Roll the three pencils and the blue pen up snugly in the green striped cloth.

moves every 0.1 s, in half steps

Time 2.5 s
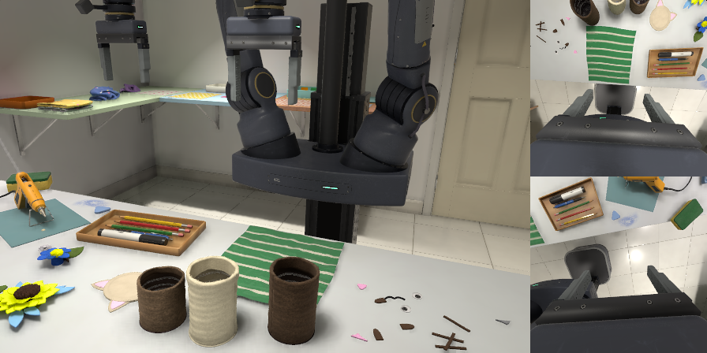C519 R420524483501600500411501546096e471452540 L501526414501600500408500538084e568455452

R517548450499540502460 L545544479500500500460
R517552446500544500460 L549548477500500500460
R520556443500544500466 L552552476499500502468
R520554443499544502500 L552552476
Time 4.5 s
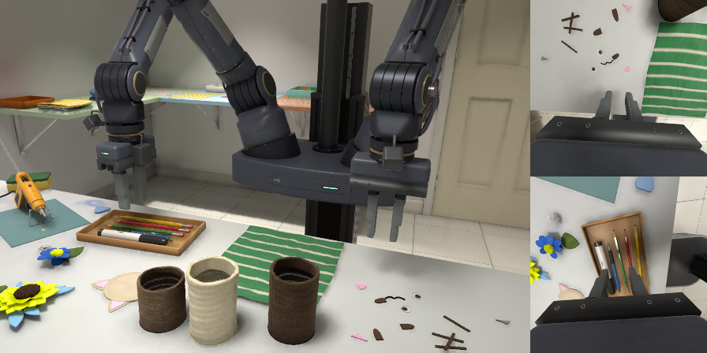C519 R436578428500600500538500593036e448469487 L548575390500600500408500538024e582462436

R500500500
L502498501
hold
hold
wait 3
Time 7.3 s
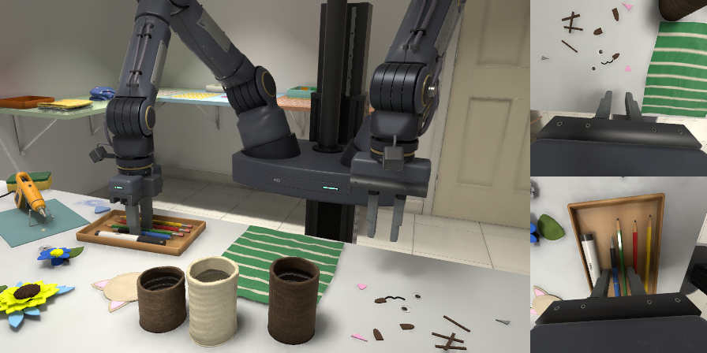C519 R440593426500600500527500596032e446476479 L548575390500600500408500538024e582462436

R502504501
R502506501
hold
hold
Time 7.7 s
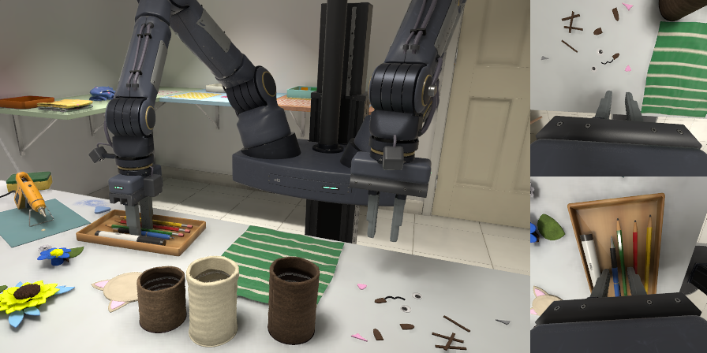C519 R440593426500600500527500596032e446476478 L548575390500600500408500538024e582462436

R502502501
R502498501500500500494
R502496501
R502496501499500502488
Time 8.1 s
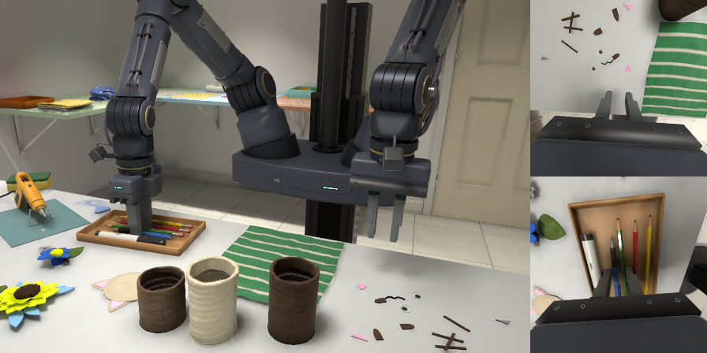C519 R440593426500600500527500596020e446476479 L548575390500600500408500538024e582462436

R504498501
R504498501498500499495
hold
R503500500
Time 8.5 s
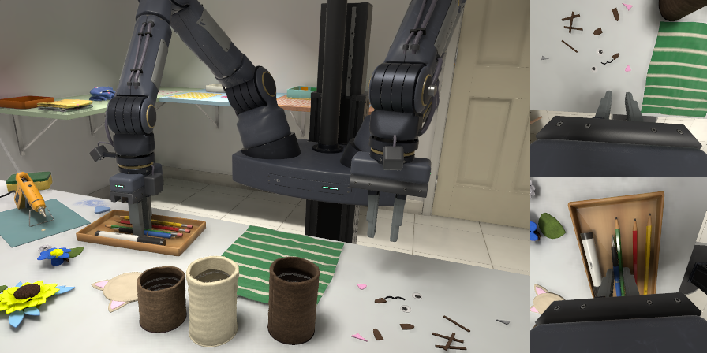C519 R440592426500600500527500596017e446476479 L548575390500600500408500538024e582462436

hold
hold
hold
R502496501
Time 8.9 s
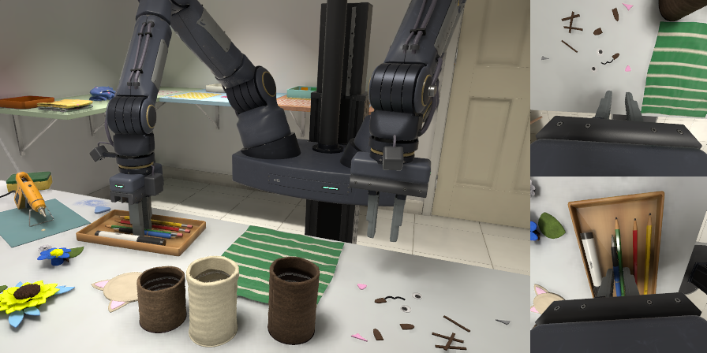C519 R440592426500600500527500596017e446476479 L548575390500600500408500538024e582462436

R502488501
R502472501
R502458501
R503458502502498501500
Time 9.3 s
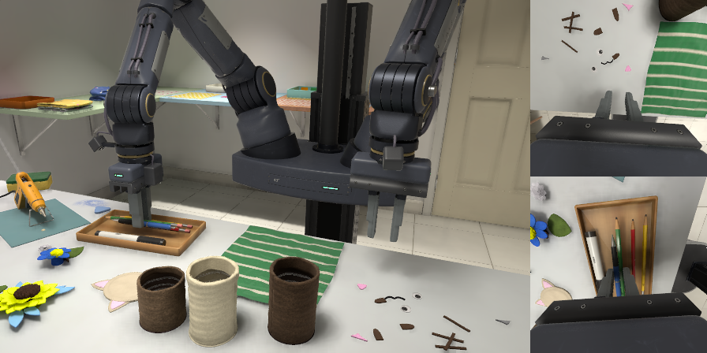C519 R440587426500600500527500596017e447473481 L548575390500600500408500538024e582462436

R504466501500494500500
R514480498500484500500
R524492498500472500500
R538498496500456500500
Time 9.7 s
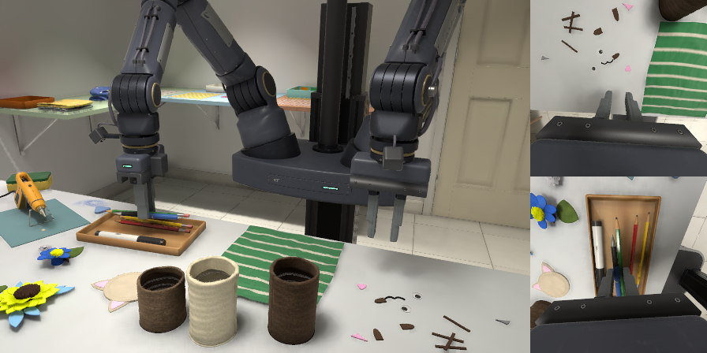C519 R444583425500600500511500599017e448471483 L548575390500600500408500538024e582462436

R549498494500442500500
R556498494500434500500
R562500493500430500500
R562500493500430500500e499508487
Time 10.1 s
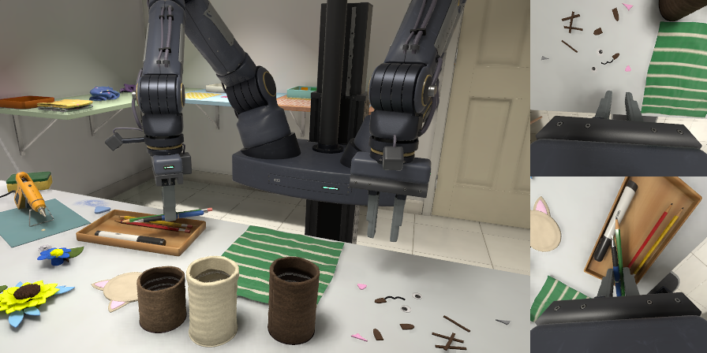C519 R457583424500600500462500592017e450471482 L548575390500600500408500538024e582462436

R559498494500430500500e499510487
R558498493500430500500e501510486
R562498493500428500500
R562498493500430500500
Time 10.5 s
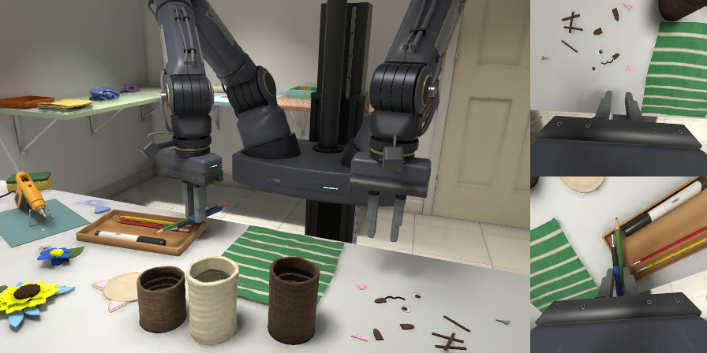C519 R469583422500600500420500560017e450473479 L548575390500600500408500538024e582462436

R560500492500430500500
R560500492500428500500
R560498492500428500500
R560498492500430500500
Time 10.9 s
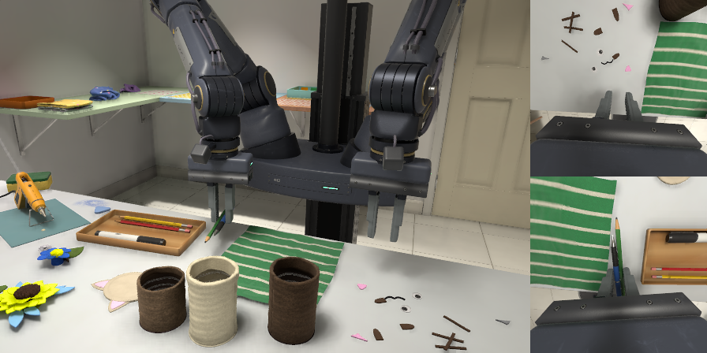C519 R482583420500600500401500511017e452475474 L548575390500600500408500538024e582462436

R560498492500430500500e505520474
R562500493500430500500
R560500492498430499500
R559498494498430499500
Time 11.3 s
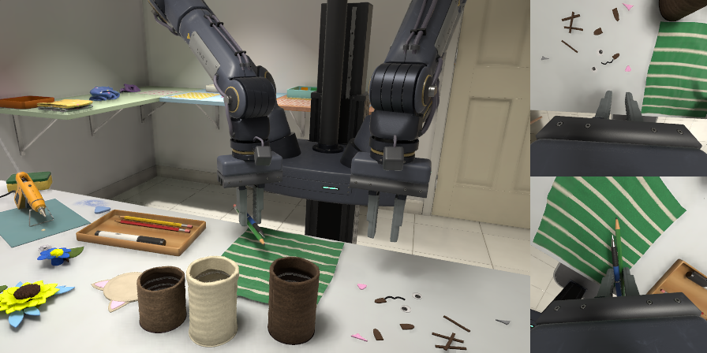C519 R496583418500600500409500458017e454479468 L548575390500600500408500538024e582462436

R559498494500430500500
R559498494500430500500
R558502493500432500500
R549508494500440500500e514530468
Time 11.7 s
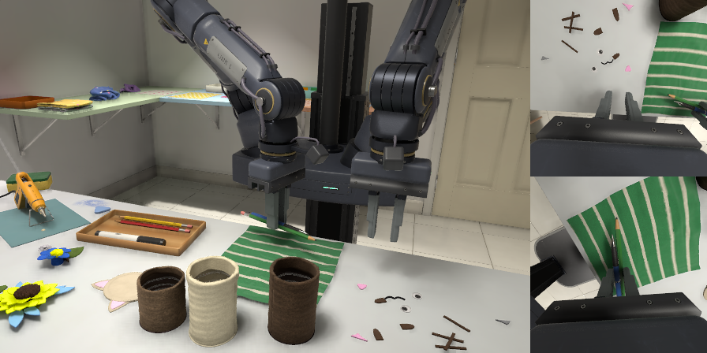C519 R508583416500600500441500419017e458483462 L548575390500600500408500538024e582462436

R542516496500450500500e511530471
R528522498500466500500e509526477
R516522499498482499500
R507516500498492499500
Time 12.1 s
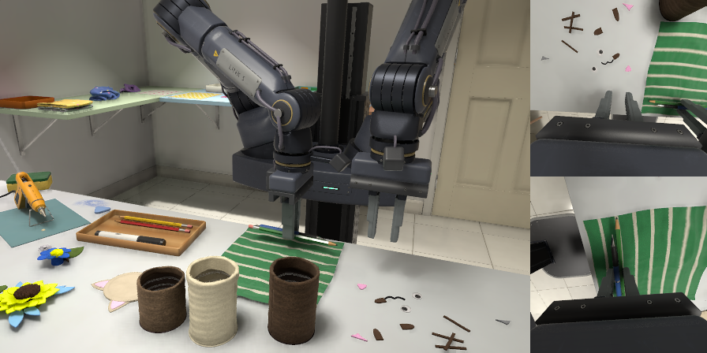C519 R513587415500600500460500408017e460489457 L548575390500600500408500538024e582462436

R500508503 L500498503
hold
hold
hold
R499502502
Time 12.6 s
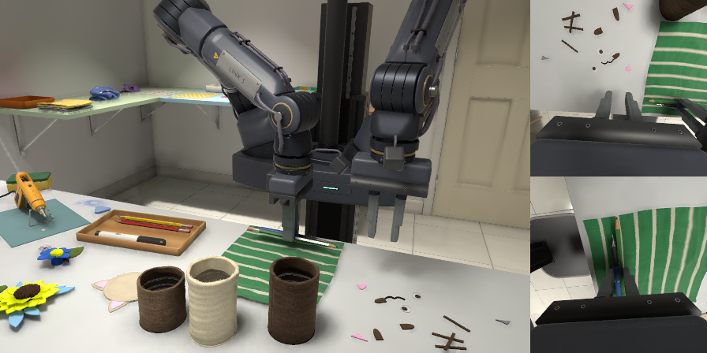C519 R513589415500600500461500408017e460489457 L548575390500600500408500538024e582462436

R499504502
R498512503500502500500
R495518504
R495518504499502502500
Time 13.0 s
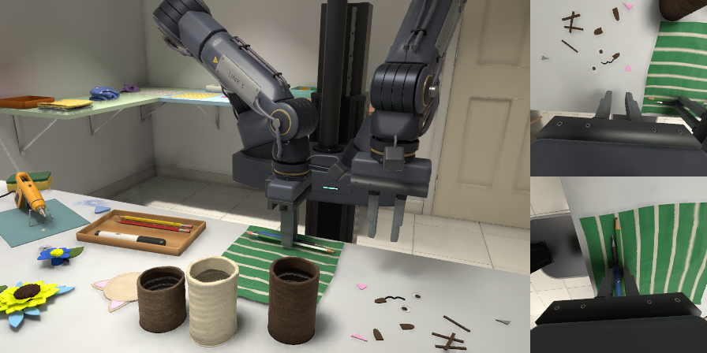C519 R512592416500600500460500408017e460490456 L548575390500600500408500538024e582462436

R496516502499502502505
R499508502
R499502502
hold
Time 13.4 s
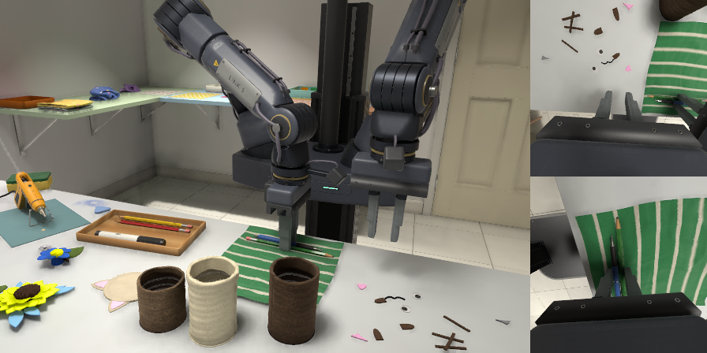C519 R512594416500600500460500409022e461491455 L548575390500600500408500538024e582462436

hold
hold
hold
hold
